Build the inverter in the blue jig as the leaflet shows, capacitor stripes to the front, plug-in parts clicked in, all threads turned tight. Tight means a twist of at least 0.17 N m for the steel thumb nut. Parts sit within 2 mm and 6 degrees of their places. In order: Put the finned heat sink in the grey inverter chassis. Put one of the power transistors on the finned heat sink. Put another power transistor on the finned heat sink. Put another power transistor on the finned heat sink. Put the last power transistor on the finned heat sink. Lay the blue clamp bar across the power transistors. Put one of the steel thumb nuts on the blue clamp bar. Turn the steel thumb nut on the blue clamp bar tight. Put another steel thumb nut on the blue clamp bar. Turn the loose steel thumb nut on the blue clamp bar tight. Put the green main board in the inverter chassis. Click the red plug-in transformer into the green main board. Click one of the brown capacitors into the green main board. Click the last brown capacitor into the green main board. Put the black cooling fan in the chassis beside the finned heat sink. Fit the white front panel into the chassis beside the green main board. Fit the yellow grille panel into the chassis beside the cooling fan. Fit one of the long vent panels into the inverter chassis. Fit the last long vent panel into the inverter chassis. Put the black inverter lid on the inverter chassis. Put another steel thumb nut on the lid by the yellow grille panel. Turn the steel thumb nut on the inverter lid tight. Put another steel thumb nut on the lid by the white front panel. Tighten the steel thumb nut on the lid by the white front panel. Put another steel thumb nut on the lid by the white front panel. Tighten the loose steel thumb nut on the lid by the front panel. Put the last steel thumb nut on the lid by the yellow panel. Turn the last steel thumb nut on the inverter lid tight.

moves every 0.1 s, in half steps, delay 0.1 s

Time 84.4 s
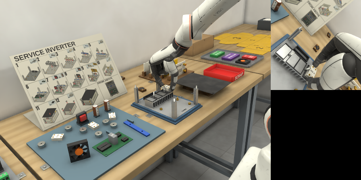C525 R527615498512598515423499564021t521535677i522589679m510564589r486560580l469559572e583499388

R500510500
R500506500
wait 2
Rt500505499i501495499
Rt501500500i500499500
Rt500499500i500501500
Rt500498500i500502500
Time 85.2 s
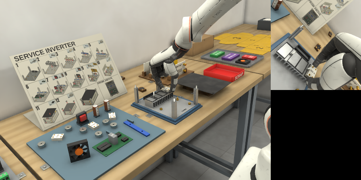C525 R526617498512598514423500564022t521534677i522590679m510564589r486560580l469559572e582500389

Rt500498500i500502500
R501500498t500497500i499503500
Rt500494500i499510500m500498506r500499502l500500503
Rt500497500i500509499m500499506r500497509l500499505
Rt500500499i500506499m499498511l501496506
Rt500504500m499500509r500499505l501497507
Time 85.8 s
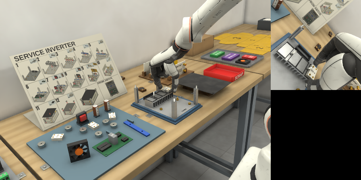C525 R527617498512598514423500564031t521528677i521599679m510562594r486559583l469559575e582500389

R499486498m499500508r500500503l500500504
R494466495500504500500t500502500m500500503r500500503l500501504
R481452485497510503500m500500503l501500503
R463454471494518508500m500500503r500500503l501499503
R452460464492526509500r500500503
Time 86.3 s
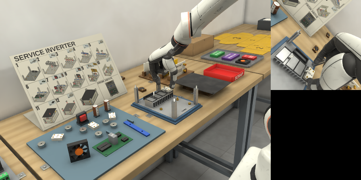C525 R525611496511599513426500567028t521532677i521602678m509561603r486557591l469556583e583499386

R446470457490528509500
R444474456491530511500
R442480452491532513500
R441486453492532515500
R441492453492532515500
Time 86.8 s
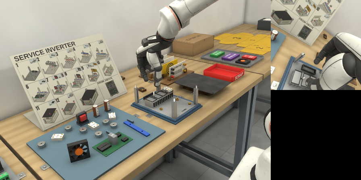C525 R509603484504600503447499585028t521532677i521602678m509561605r486557594l470556585e584498379

R440498451492534515500
R438502449492534517500
R437510447494534516500
R439524447494534516500
R439538449497532518500
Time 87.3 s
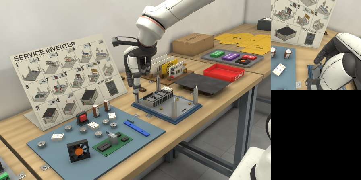C525 R492603471490599498477499597028t521532677i521602678m509561605r486557594l470556585e583498378

R456544463498524513500
R477542478498514509500
R491532490
R499520498
R502510499
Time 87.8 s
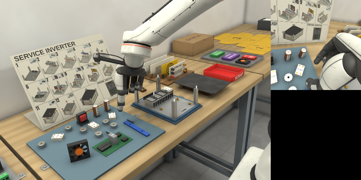C525 R481614462480598500496499600028t521532677i521602678m509561605r486557594l470556585e576499381

R502502499
hold
hold
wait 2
R502498501
hold
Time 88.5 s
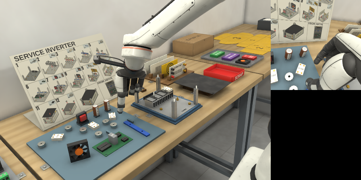C525 R481615462480598500496499600028t521532677i521602678m509561605r486557594l470556585e575499381

R502498501
hold
hold
R480514504
R459530510500502500500
R461542509
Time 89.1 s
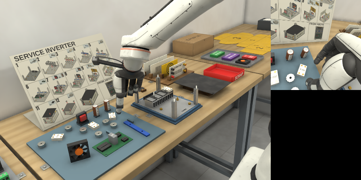C525 R478617463480598500496499600028t521532677i521602678m509561605r486557594l470556585e573500383

R474540505
R490528503
R500516500
R504508499
hold
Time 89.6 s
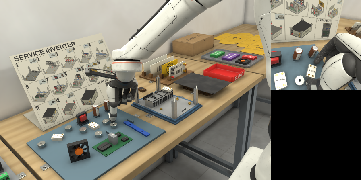C525 R473625464480598500496499600028t521532676i521602678m509561605r486557594l470556585e564503388

R502500499
hold
Rt500502500i500497500
Rt500504500i500495500
hold
Rt500504500i500495500
Rt500504500i500495500
Rt500504500i500495500
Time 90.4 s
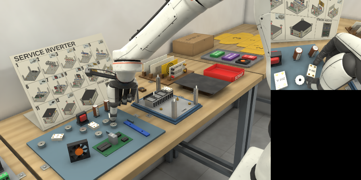C525 R473625464480598500496499600022t521536677i522597678m509561605r486557594l470556585e564503388

Rt500504500i500495500
Rt500501500i500499500
Rt500504499i500495499m500500499r500500499l500500499
Rt501508498i501492498m500500495r500500496l501500496
R502496501t501509498i501491498
R505472503500498500500t500510498i501491498m500500495r500500496l501501496
R510444505500496500500m500500495r500500496l501501496
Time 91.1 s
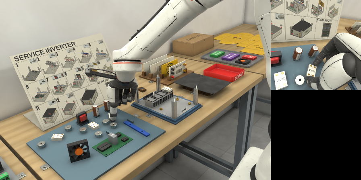C525 R473625464480598500496499600018t522538676i522593678m509562602r486557590l470556581e564503388

R530422516500490500500t500508498i501492498r500500496
R551420527500484500500t500506499i500495499m500500496r500501496l500501497
R562434534500480500500i500494499m500500496r499501496l500501497
R565454537500478500500t500508499i500493498m500500496r499501496l500501497
R564468536500478500500i501492498m500500496l500501497
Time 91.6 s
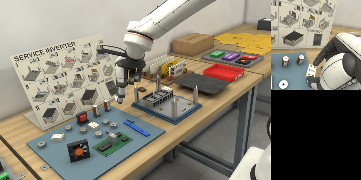C525 R482608469480598498485499599019t521538676i522593678m509562595r486558585l470558576e578499382

R559478533500480500500t500509498i501491498m500501497r500501497
R554486530500482500500m500501497r500502498l500501498
R553490531500484500500m500502498r500502498
R553492531500484500500t501509498
R553496531499482498500m500501499r499502499
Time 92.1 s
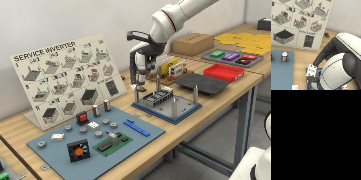C525 R498602478480598493467500594019t521538677i521593678m509563590r486559580l469559573e585498378

R554500530499480498500
R552502529500482500500
R554510530500482500500
R560522535502480499500
R560532535502480499500
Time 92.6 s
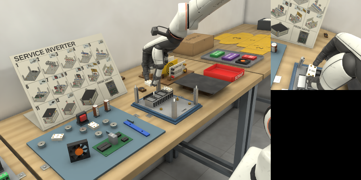C525 R512603487482598489451500587019t522538677i521593678m509564589r485561580l469559573e585498382

R546540524500484500500
R527544515500490500500
R512536507
R504522501
R501510498t500507498i501492498
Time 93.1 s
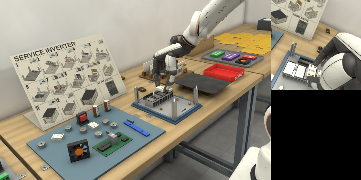C525 R522613493483598487440500580019t522538677i521593678m509564589r485561580l469559573e584500391

Rt500505499i501495499m500500501
Rt500504499i501496499m500499503r500499502l501499502
Rm500499505r500499504l501499503
R501498498500498500500m500499505r500499504l501498504
Rr500499503
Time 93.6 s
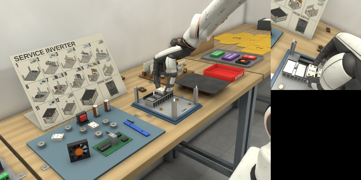C525 R522614492483598488441500580019t521538676i522593678m509563592r486560582l469558574e583500392

hold
R500500500502498501500
R500502500503496503500
R499508498m500500502r500500501l501500501
R499510498
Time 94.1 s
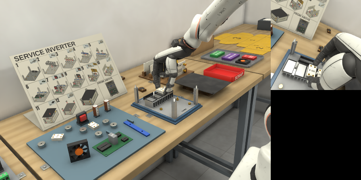C525 R522615493482598488439498579019t521538676i522593678m509563595r486559585l469557577e584500392

R499508498
R502504499
hold
hold
hold
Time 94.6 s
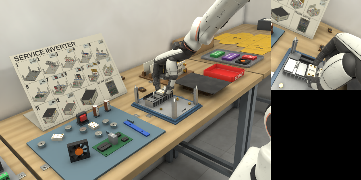C525 R522617492482598488439498579019t522538676i522593678m509562596r486559586l470557578e583500393

hold
R499500498
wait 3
Rt499502500i500497500
Rt500501500i500499500
Rt500499500i500501500
Rt500498500i500502500
Rt500497500i500502500
R499500498t500497500i500503500
Rt500496500i500505500m500500503r500499503l500499502
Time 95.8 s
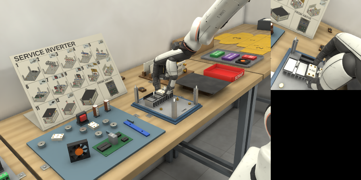C525 R522617492482598488439498579023t521535677i522596679m509563596r486559586l470557578e583501393

Rt500498500m500498505r500498504
Rm500498505r500498505l500500502
Rm499499505r500499504l501500502
Rr500500503l501500502
Rm500501503r500500503l501500502
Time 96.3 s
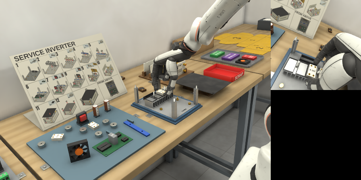C525 R522617492482598488439498579027t521533677i522601679m509561603r486557591l469556581e583501393

R499490498499504498500m500501502l500500503
R494472495498516494500
R491466492500524494500
R489476491500524494500l501499501
R489488491498524492500
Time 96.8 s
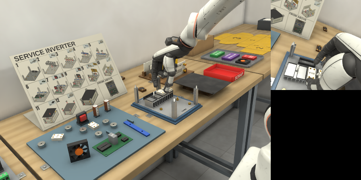C525 R521612491484598490449500586027t521533677i522601679m509562605r486557594l469556584e584499388

R490492493498524492500
R490492493498524492500
R490494493498526492500
R487494491498528492500
R487494491498528494500
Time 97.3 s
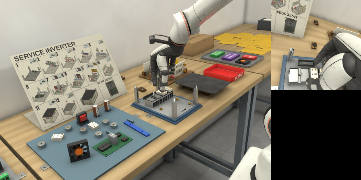C525 R518611490488599491472506596027t521533677i522601679m509562605r486557594l470555585e583499384

R488494493496528493500
R488494493496528493500
R483494490493540491500
R477494486492554488500
R472492483490564488500
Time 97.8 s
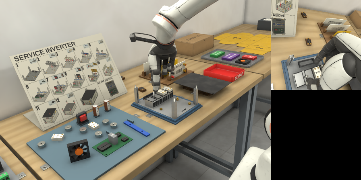C525 R514609487492599490505511599027t521533677i522601679m509562605r486557594l470555585e581499385

R470494482488568489500
R470496482487568489500
R467498480487566489500
R467498480485566492500
R469500478486566494500
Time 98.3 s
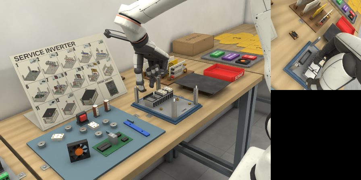C525 R506607482493599485564515575027t521533677i522601679m509562605r486557594l470555585e566504395

R466500476484566494500
R466500475484568496500
R463502473484568496500
R463502471483566499500
R458502470483566499500
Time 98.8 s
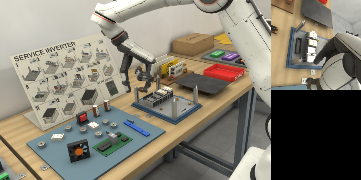C525 R496607476487597481597517519027t521533677i522601679m509562605r486557594l470555585e550515408

R458500468483568499500
R453502466484566501500
R448504463482566501500
R440504457482566501500
R428506452480566502500
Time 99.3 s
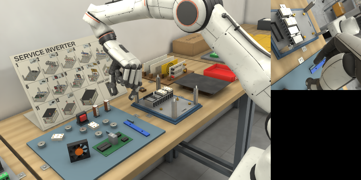C525 R482607467477595481589513455027t521533677i522601679m509562605r486557594l470555585e541528418

R420508446479556500500
R413510444479544500500
R418512447484530501500
R436512460487516499500
R457510473490506503500
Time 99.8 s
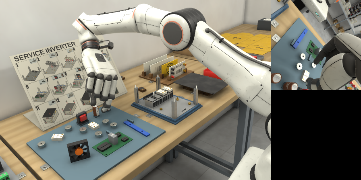C525 R460610453473594478563500422027t521533677i522601679m509562605r486557594l470555585e532541422

R478510488495500504500
R490504495
hold
hold
R502498499
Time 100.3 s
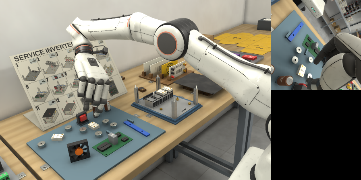C525 R455612451473593476562498421027t521533677i522601679m509562605r486557594l470555585e528547423

hold
R507514496
R512538490
R512548490499502502500
R509546493
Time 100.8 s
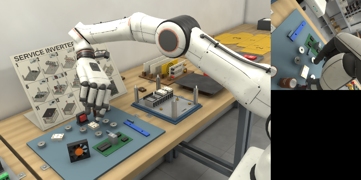C525 R457618449472593476562498421027t521533676i522601679m509562605r486557594l470555585e529545422

R506534498t500498500
R502522499t500499500
R502510499
hold
hold
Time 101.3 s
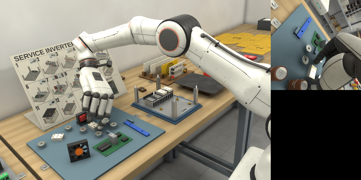C525 R457625449471593475561498421027t521533676i522601679m509562605r486557594l470555585e529545423

Rt500503500i499494499
Rt500504500i499493499
Ri500493499
Rt500504500i500495500
Rt500504500i500496500
Ri500496500
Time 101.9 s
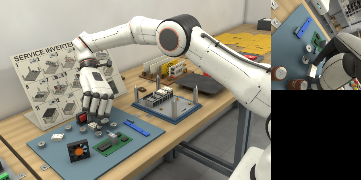C525 R457625449471593476561498421021t521536677i522594678m509562605r486557594l470555585e529545423

Rt501502499i500498499
Rt501505499i501494499m500500497r500501497l500501498
R504494501500496500500t501508498i501492498m500500495r500500496l501500496
R512474507502484501500r500500496l501501496
R523456514506470505500m500500495r500500496l501501496
R533456522507454509500i500494499m500500496r500500496l501501496
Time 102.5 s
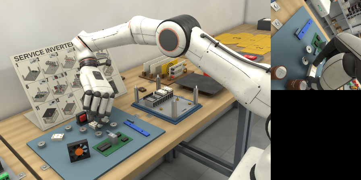C525 R458623450472593475565499424018t521537676i522592678m509562601r486557590l470556581e529545422

R541466526507442510500t501508499i501493498m500500496r500500496
R544472529507434510500t501509499i501492498m500500496r500501496l500501497
R546476530507432509500m500500496r500501496l500501497
R548480530504432507500m500500496r500501496l500501497
R548482530502432506500m500500496r499501496l500501497
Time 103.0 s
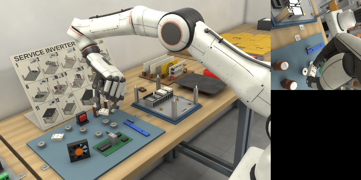C525 R469614457478591466594512469018t521538677i522592678m509562594r486557584l470558576e531539419

R546482530502432506500
R544482529501432504500m500501497r499502498l500501498
R542484530501430502500
R542486530502430501500
R541486528502430501500m500501499r500502499
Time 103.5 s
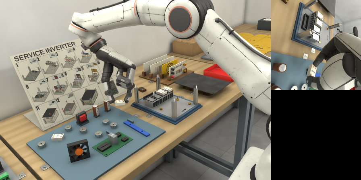C525 R482610465497590457593518531019t522538677i522592678m509563589r486559580l469559573e535530414

R540484524504430499500
R538486524506430498500
R538486524506430498500
R540488522508432498500
R541488519508432498500
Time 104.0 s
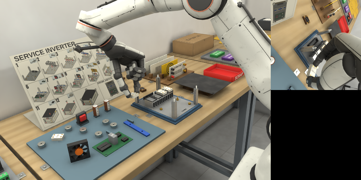C525 R494607472524590465554518582019t522538677i522592678m509564589r486561579l469559572e545517405

R541490519510432499500
R541490519511432501500
R542492517511432503500
R544494516514432504500
R544496516514432506500
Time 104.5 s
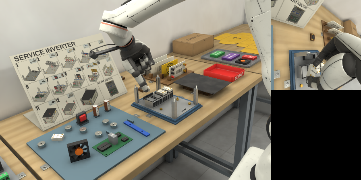C525 R505605480540591493493511599019t522538677i522592678m509564589r486561579l469559572e564504392

R544498514512434507500t499509498
R536508510510446507500
R527520509509460508500
R516534506506478505500
R506540500
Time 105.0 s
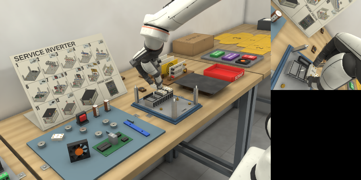C525 R515607485532592521443501582019t520538677i522592678m509564589r486561579l469559572e581499381

R501534498
R500520500t501506499i501494499m500500501
R502508499t501505499i501495499m500500502r500500501l501500502
Rt500503499i500496499m500499504r500499503l501499503
Rm500499505r500499504l501499504
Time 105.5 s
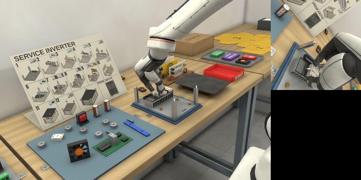C525 R515615485530592523440499580019t521538677i522593678m509564589r486561580l469559572e580499382

Ri500496499m500499505r500499503l501499503
R500500500t500504499r500499502
R499500502
R499500502499498498500
hold
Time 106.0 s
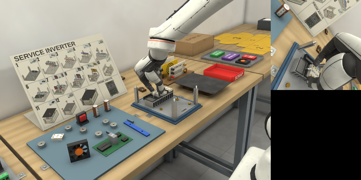C525 R515615486530592523440499580019t521537676i521593678m509562595r486559584l470558576e580499383

R500500500
R500504500
R500508500
R502508499
R502506499
